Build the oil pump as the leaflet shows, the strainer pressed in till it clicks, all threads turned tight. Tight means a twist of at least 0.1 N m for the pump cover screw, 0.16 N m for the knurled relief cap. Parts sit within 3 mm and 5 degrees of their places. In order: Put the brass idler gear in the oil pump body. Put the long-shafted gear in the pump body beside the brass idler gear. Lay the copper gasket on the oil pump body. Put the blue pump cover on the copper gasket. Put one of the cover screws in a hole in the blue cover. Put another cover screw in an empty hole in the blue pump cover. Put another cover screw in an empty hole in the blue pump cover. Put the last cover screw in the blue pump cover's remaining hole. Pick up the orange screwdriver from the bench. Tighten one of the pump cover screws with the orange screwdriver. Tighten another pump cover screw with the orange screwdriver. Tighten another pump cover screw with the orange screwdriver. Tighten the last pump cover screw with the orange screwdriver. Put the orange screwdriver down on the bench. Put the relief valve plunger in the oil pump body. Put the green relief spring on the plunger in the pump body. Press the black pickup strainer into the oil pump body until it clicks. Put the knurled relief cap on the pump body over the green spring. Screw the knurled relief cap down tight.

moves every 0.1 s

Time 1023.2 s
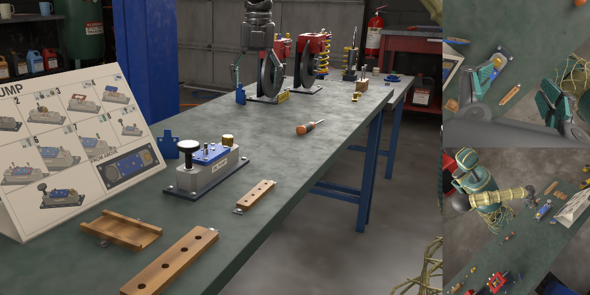C521 R521558516500600499599500490090e611459586

done
